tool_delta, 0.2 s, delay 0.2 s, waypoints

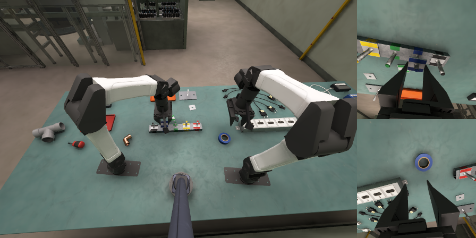R 279 513 335, -1 100 0, -100 -1 2, 49. L -76 570 377, -1 99 15, -100 -1 -5, 39. Camera 1435, 0 81 58, 100 0 0

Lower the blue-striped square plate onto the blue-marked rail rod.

R499501499500500501499 L504500528501501499490
